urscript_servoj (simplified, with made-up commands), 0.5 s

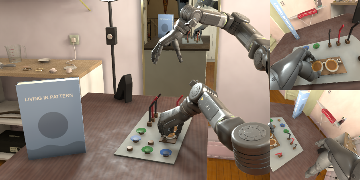R joints 18 107 13 115 97 -69 30, 439 -396 244, 0 0 -100, 100 0 0, 96, tips 15 -12 123, 21 106 124, 4 106 125, -13 107 122, -28 104 102. L joints 84 13 -84 104 40 -72 90, 490 -124 30, -4 -34 -94, -99 17 -1, 24, tips 15 -19 124, 15 -72 125, 7 -44 68, -10 -41 61, -21 -40 55. Torso joints 172. Camera 701 842 541, -8 -94 -32, -99 10 -3
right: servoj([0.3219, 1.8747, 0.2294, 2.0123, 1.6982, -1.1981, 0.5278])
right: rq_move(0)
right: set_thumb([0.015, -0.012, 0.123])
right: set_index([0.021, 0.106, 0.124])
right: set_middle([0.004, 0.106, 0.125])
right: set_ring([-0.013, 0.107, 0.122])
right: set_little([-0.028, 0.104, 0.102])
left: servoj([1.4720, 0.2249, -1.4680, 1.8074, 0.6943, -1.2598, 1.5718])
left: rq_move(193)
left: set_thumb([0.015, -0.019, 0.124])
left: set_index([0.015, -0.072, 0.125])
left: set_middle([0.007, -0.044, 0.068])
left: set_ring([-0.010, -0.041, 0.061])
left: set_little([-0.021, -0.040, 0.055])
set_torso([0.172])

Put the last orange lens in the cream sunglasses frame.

left: servoj([1.4699, 0.2237, -1.4693, 1.8057, 0.6918, -1.2583, 1.5722])
left: rq_move(190)
left: set_thumb([0.015, -0.018, 0.124])
left: set_index([0.015, -0.073, 0.126])
left: set_little([-0.021, -0.040, 0.056])
